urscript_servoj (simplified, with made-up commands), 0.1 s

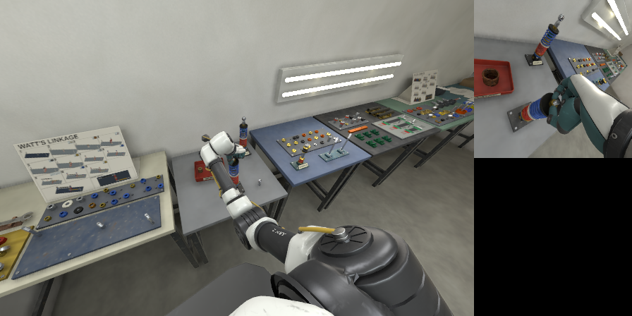R joints 32 2 79 -30 -91 55, 559 -338 244, 1 0 -100, 48 -88 0, 5, tips 14 33 107, 18 61 109, 7 45 62, -10 42 56, -22 42 51. Torso joints 437. Base. Head -32 43. Camera 64 -48 806, 62 -39 -68, -53 -85 0
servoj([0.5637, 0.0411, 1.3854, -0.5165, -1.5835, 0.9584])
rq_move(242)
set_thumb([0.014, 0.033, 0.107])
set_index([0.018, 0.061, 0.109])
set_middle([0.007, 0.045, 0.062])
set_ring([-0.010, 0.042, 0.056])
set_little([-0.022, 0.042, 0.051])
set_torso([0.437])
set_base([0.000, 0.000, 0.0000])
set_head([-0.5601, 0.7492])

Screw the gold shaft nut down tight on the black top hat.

servoj([0.5793, 0.0325, 1.3584, -0.5446, -1.6106, 0.9991])
rq_move(255)
set_thumb([0.020, 0.054, 0.093])
set_index([0.023, 0.038, 0.093])
set_ring([-0.010, 0.043, 0.056])
set_little([-0.021, 0.041, 0.051])
set_head([-0.5583, 0.7493])
